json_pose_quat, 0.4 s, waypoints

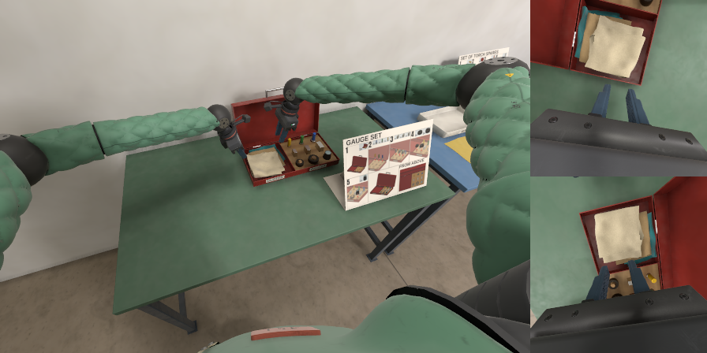R 848 -268 195, 7 21 -98, 99 9 9, 35. L 821 -100 164, 10 -35 -93, -99 -9 -7, 29. Base. Head -14 49. Camera 145 -25 794, 63 -16 -76, -25 -97 0
{"right": {"position": [0.848, -0.268, 0.195], "rotation": [0.045, -0.668, -0.736, -0.099], "gripper": 0.035}, "left": {"position": [0.821, -0.100, 0.164], "rotation": [0.096, 0.721, -0.668, 0.157], "gripper": 0.029}, "base": [0.000, 0.000, 0.000], "head": [-0.249, 0.849]}

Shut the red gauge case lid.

{"right": {"position": [0.902, -0.286, 0.287], "rotation": [-0.061, -0.675, -0.734, -0.028], "gripper": 0.038}, "left": {"position": [0.805, -0.015, 0.168], "rotation": [0.115, 0.716, -0.665, 0.179]}, "base": [0.000, 0.000, -0.001]}
